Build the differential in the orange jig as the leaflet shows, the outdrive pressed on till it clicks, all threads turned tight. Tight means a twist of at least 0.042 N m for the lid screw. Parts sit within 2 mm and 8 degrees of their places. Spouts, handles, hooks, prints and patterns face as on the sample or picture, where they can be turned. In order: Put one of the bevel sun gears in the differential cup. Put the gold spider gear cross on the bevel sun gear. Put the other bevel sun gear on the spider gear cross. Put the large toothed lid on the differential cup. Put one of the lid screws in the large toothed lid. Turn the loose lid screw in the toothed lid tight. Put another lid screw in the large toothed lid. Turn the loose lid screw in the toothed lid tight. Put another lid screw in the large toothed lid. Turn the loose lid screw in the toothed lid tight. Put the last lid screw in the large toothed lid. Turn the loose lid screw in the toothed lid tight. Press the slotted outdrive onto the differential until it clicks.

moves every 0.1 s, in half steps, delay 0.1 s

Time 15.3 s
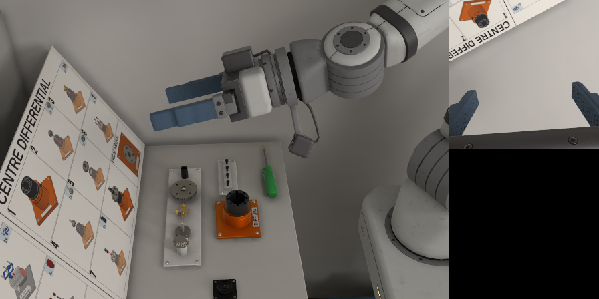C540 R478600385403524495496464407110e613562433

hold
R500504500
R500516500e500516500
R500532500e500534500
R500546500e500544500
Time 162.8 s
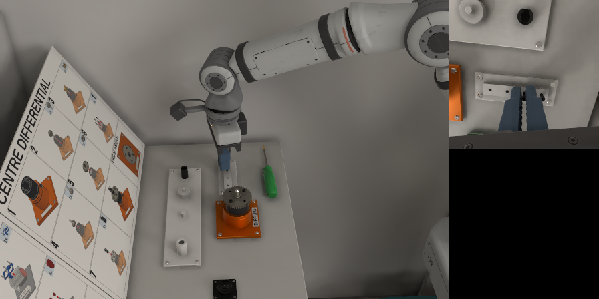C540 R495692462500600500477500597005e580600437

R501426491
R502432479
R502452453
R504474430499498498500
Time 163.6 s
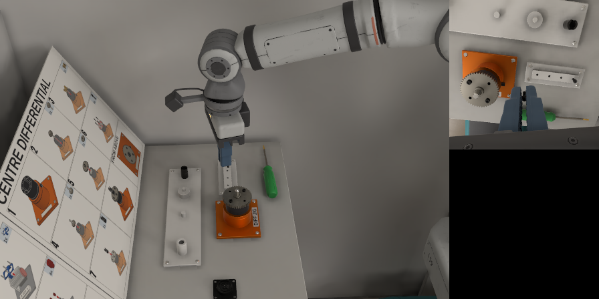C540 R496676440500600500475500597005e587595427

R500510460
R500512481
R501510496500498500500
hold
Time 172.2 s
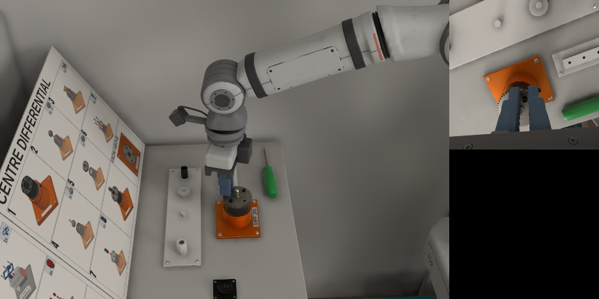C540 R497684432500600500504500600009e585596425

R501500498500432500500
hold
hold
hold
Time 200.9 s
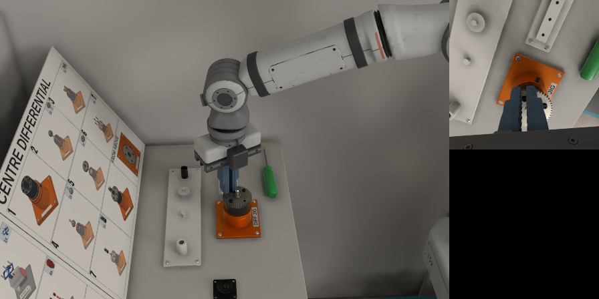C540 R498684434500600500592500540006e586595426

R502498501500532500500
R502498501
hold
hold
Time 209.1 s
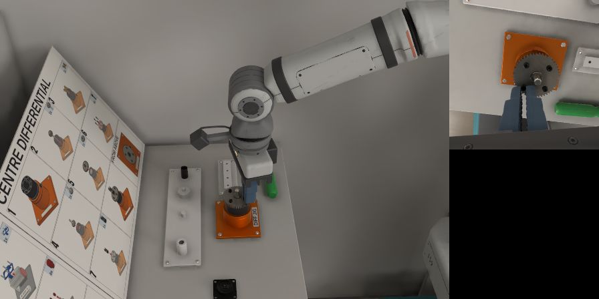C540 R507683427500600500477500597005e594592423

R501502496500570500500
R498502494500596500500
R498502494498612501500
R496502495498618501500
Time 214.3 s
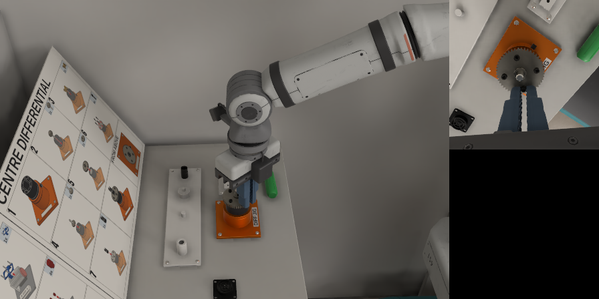C540 R506683425500600500588500547006e593592422

R494500500498600501500
R496500501500570500510
R501500502500510500504
R502500501500450500500
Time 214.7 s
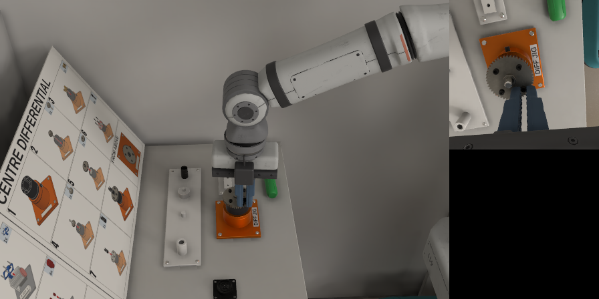C540 R505683425500600500599500487009e592592422

R504498501501408502500
R506498500501388502500
R507498504500380500500
R506500505502378499500
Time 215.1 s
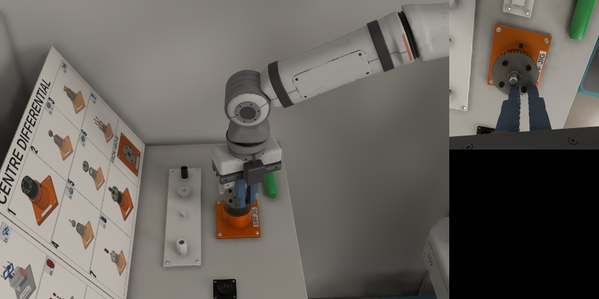C540 R506683425500600500585500552009e594592423

R504502505502378499500
R504500505500380500500
R502500508500384500500
R500500506500394500500
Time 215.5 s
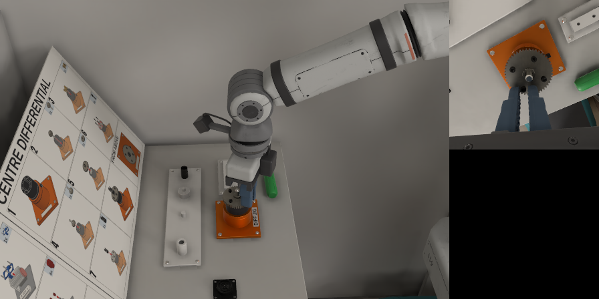C540 R507683426500600500514500599009e594592423

R499500504500432500500
hold
hold
hold
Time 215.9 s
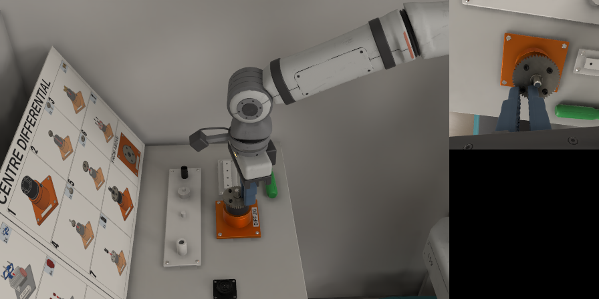C540 R507683427500600500474500597009e594592423

R502498499500508500491
R501498498500522500500
R501500496500554500500
R501500496500586500500
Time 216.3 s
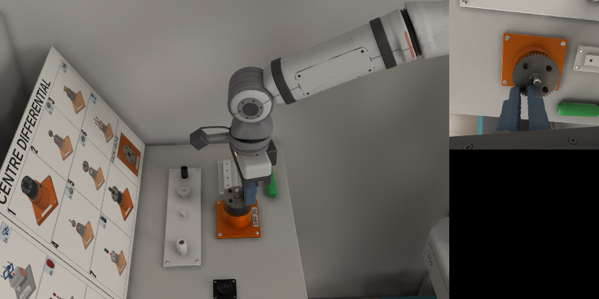C540 R507683426500600500486500599006e594592423

R498500494500608500500
R496500495500618500500
R496500495500620500500
R494500495500620500500
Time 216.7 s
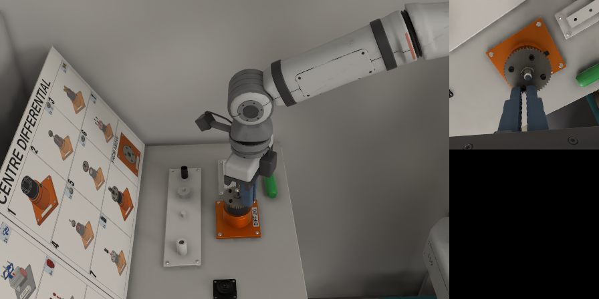C540 R507683425500600500560500580006e594592422

R493500498500620500500
R494500500500618500500
R494500502500600500500
R496500501500572500510
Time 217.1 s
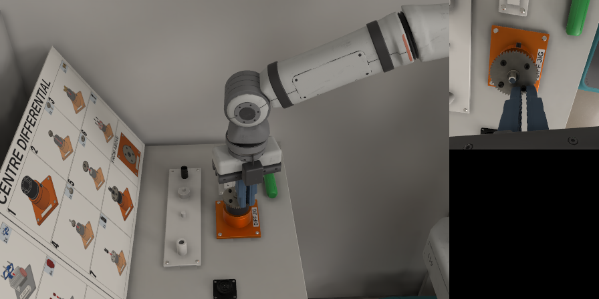C540 R505683424500600500600500507006e592592422

R501500502500510500504
R504500501500450500500
R506498500500408500500
R507498502500388500500
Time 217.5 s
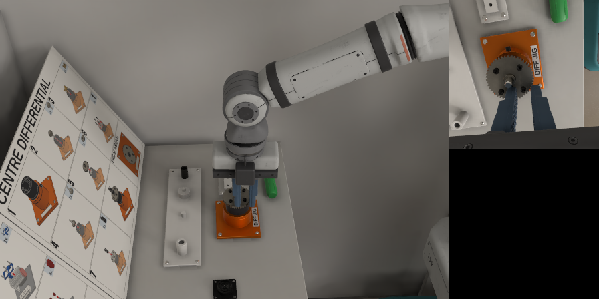C540 R506683424500600500599500512010e593592422

R506500505500380500500
R506500505500378500500
R504500505500378500500
R502500508500380500500
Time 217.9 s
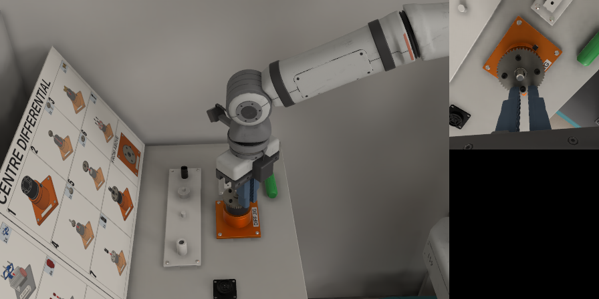C540 R507683425500600500554500584009e594592423

R502500508500384500500
R502500506500396500491
R501500502500440500500
R500500500500494500500
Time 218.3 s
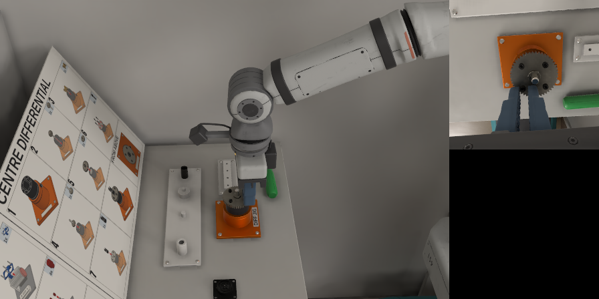C540 R507683427500600500480500598006e594592423

R499500498500550500500
R499500496500588500500
R498500494500608500500
R496500495500618500500
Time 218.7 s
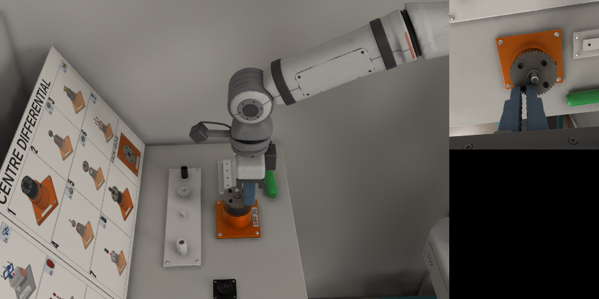C540 R507683426500600500521500598006e594592423

R494500495500622500500
R494500495500622500500
R493500498500622500500
R494500500500618500500
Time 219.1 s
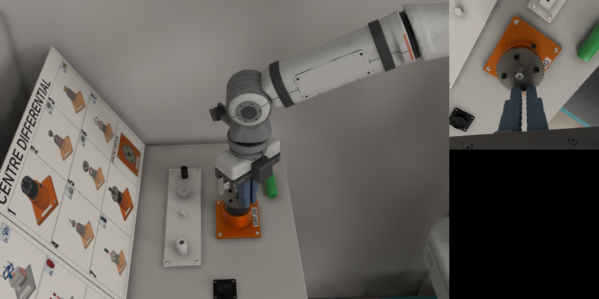C540 R506683424500600500588500547006e593592422

R494500502500600500500
R496500501500570500510
R501500502502510499505
R502500501502450499500
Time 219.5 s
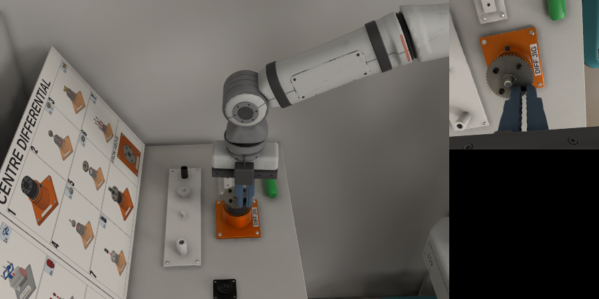C540 R505683424500600500599500487012e592592422

R504498501500408500500
R507498502500388500500
R507500504500380500500
R506500505500378500500
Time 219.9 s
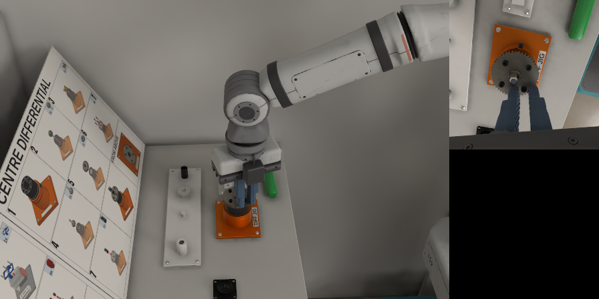C540 R506683425500600500585499552011e593592422

R504500507500378500500
R504500505500380500500
R502500506500384500500
R500500506500396500490
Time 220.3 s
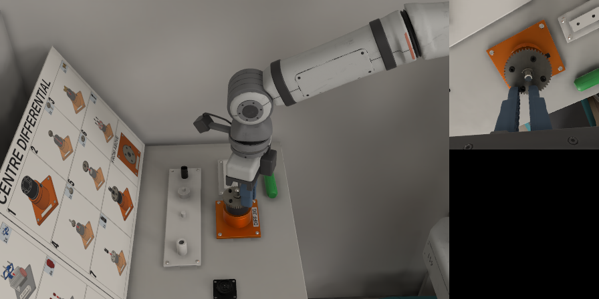C540 R507683426500600500514500599011e594592423

R499498504500442500500
R500500500500494500500
R499500498500548500500
R501500496500588500500
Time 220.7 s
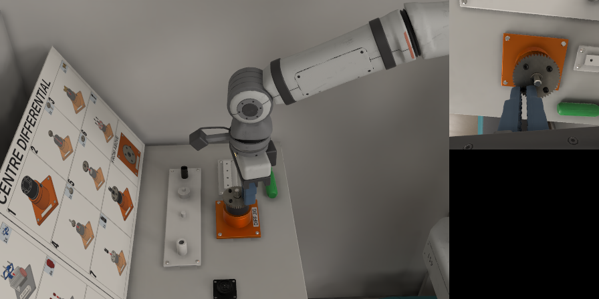C540 R507683426500600500485500599006e594592423

R498500494500610500500
R498500494500618500500
R496500495500620500500
R494500495500620500500
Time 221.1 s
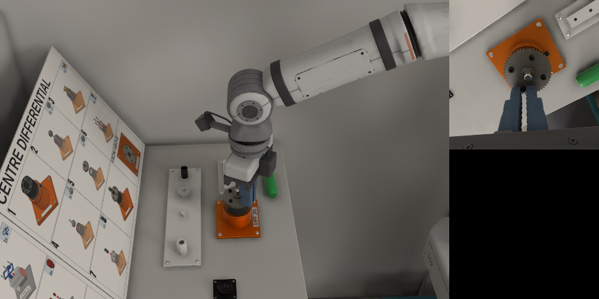C540 R507683425500600500560500580006e594592422

R493500498500620500500
R493500498500618500500
R494500500500600500500
R496500501501570502510
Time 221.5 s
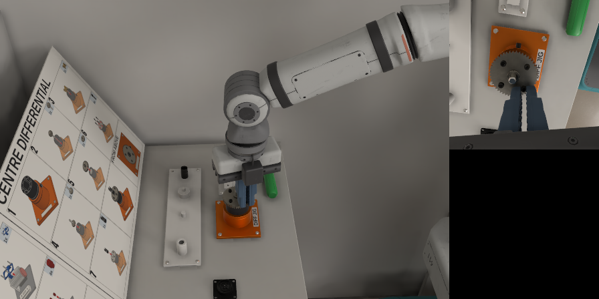C540 R505683424501600500600499507006e592592422

R500500500501510502505
R502500501500450500500
R505498503500408500500
R507498502500388500500
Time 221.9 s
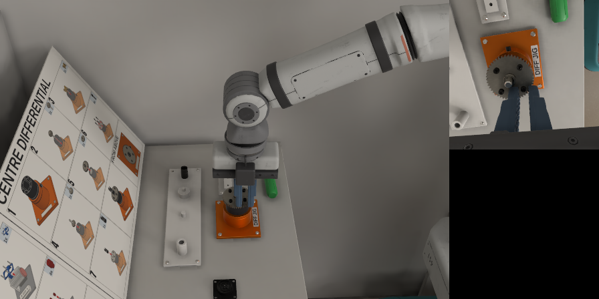C540 R505683425500600500599500513011e593592422

R507498502500380500500
R506500505500378500500
R504500507500378500500
R504500507500380500500
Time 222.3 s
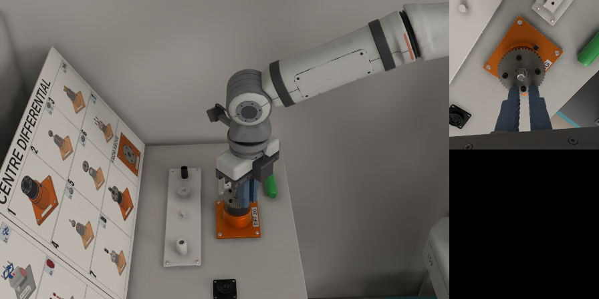C540 R507683425500600500554500584011e594592423

R502500506500384500500
R500500506500394500500
R499500504500434500500
R501500502502474499500
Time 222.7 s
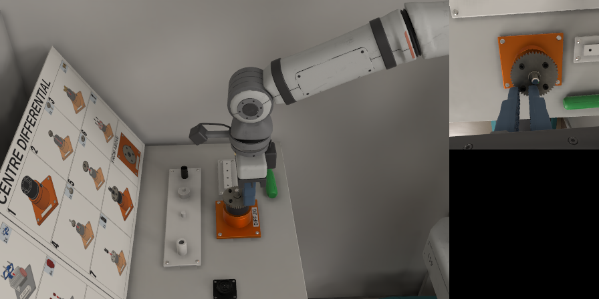C540 R507683427500600500479500598011e594592423

R500500500
R500500500500500500500
R500500500
R500500500500502500490
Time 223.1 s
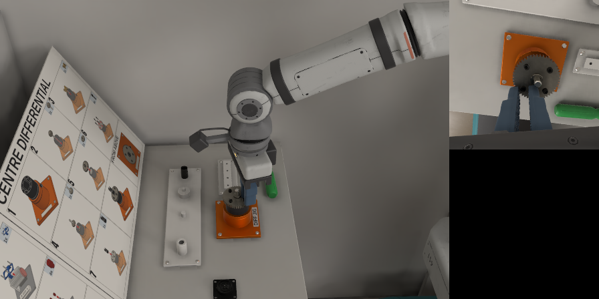C540 R507683427500600500474500597011e594592423

R499500498500508500500
R501500498500522500500
R501500498500554500500
R501500496500586500500
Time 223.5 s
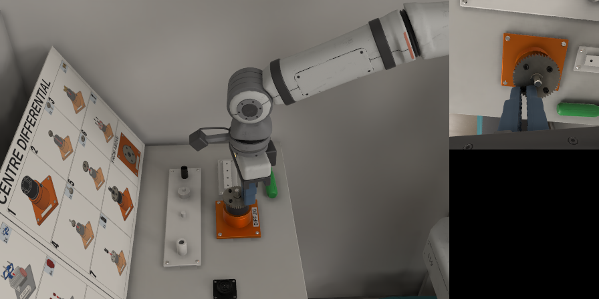C540 R507683426500600500486500599006e594592423

R498500494500608500500
R498500494500618500500
R496498495500620500500
R494498495498622501500
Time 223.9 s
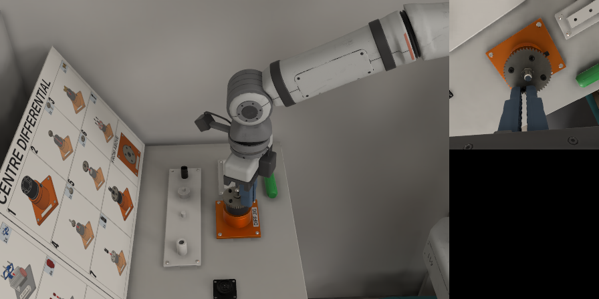C540 R507683425500600500560500580006e593592422

R495498497500622500500
R493498498500616500500
R494498500501598502500
R496498501501570502510
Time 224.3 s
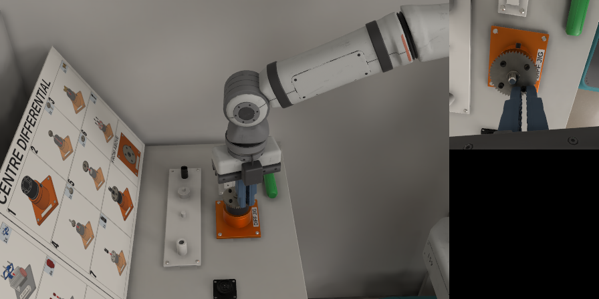C540 R505683424501600500600499507006e592592422

R500498500501510502505
R502498501500450500500
R504498501500408500500
R507500502500388500500
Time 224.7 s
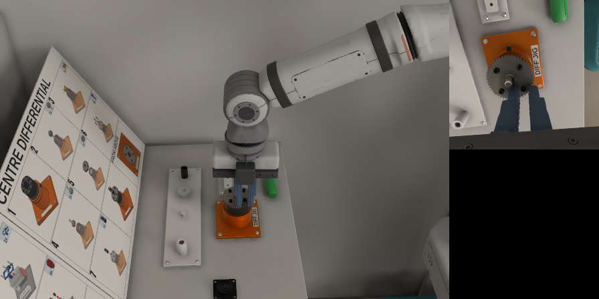C540 R505683425500600500599500513011e593592422

R507500504500380500500
R506500505500380500500
R504502505500380500500
R504500505500380500500
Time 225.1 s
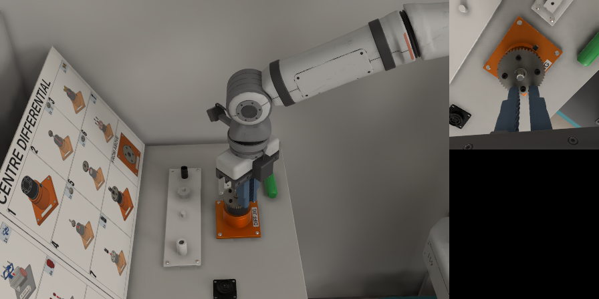C540 R506683425500600500555500584011e594592423

R502500508500382500500
R500500506501394502490
R499500504501442502500
R500498500502496499500
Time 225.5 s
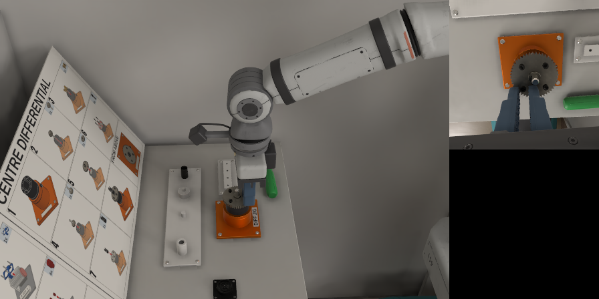C540 R507683427500600500480500598011e594592423

R501500498502548499500
R500500494500586500500
R500500494498608501500
R498500492498618501500
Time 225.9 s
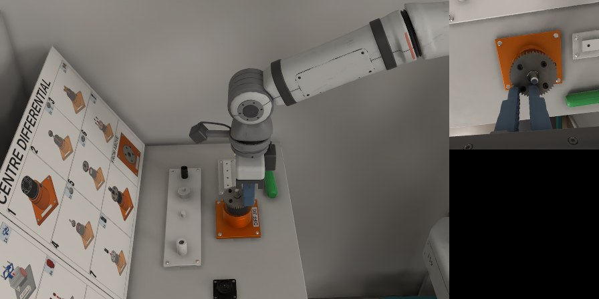C540 R507683426500600500521500598007e594592423

R496500495500620500500
R494500495500622500500
R493500498498622501500
R493500498498616501500
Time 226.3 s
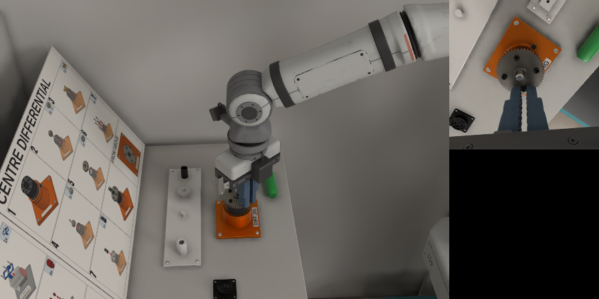C540 R506683425500600501589500546006e593592422

R494500500500598500500
R496500499500570500510
R500500500500510500505
R502500501500450500500
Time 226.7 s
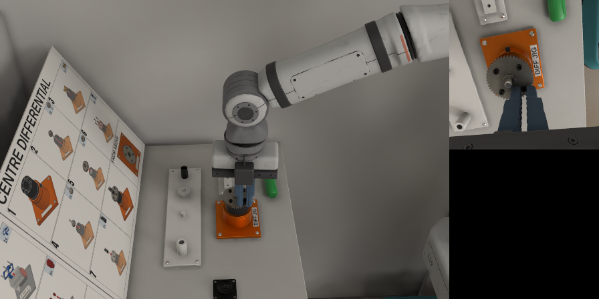C540 R505683424500600500599500487009e592592422

R504500501500408500500
R507498502500388500500
R507498502500380500500
R506500505500380500500
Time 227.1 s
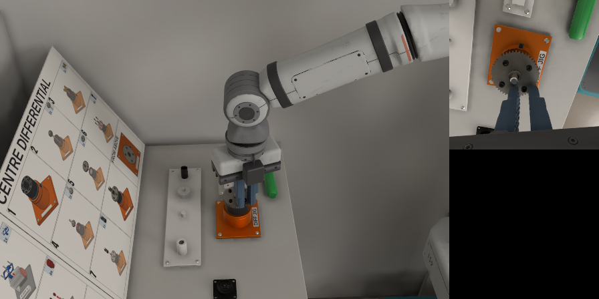C540 R506683425500600500585500552011e593592422

R504500507500380500500
R504500507500380500500
R502500506500382500500
R500500506500394500490
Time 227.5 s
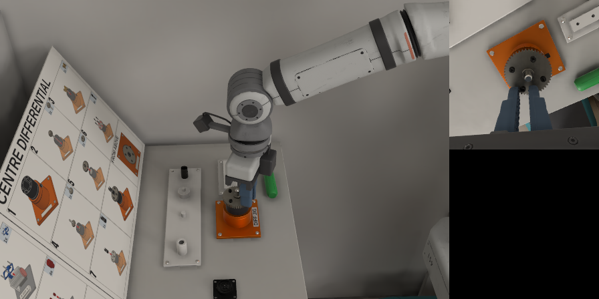C540 R507683426500600500514500599011e594592423

R499500504500442500500
R500500500500496500500
R501500498500550500500
R501500496500586500500
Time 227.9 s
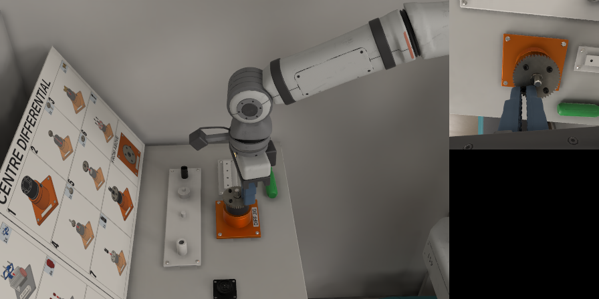C540 R507683426500600500486500599006e594592423

R498500494500608500500
R498500494500618500500
R496500495500620500500
R494500495500620500500
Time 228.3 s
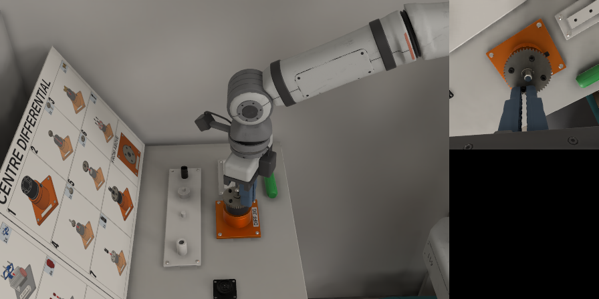C540 R506683425500600500560500580005e594592422

R495500497500622500500
R493500498498618501500
R494498500498600501500
R496498499500570500510
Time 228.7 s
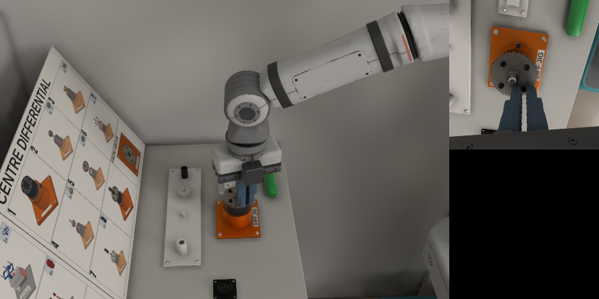C540 R505683425500600500600500507005e592592422

R498498501500510500505
R502498499501450502500
R506500500501408502500
R509500501500388500500
